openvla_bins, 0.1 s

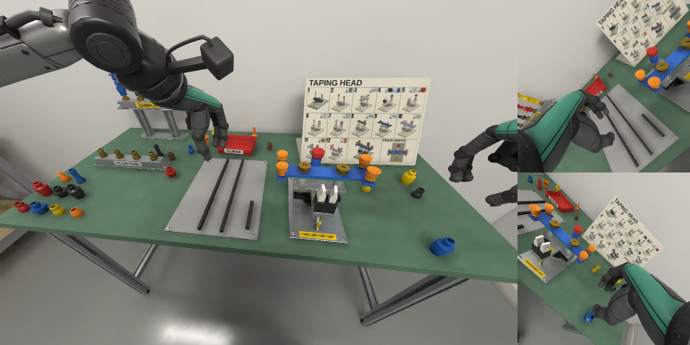R 337 20 263, 2 76 65, -6 -65 76, 34, tips 15 22 124, 23 71 125, 6 71 125, -10 40 66, -21 39 60. L -95 -52 360, 1 76 65, -29 63 -73, 35, tips 15 -22 124, 23 -71 126, 6 -72 126, -10 -40 66, -21 -39 60. Base. Head 7 31. Camera 410, -2 -76 -65

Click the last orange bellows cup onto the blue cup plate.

done
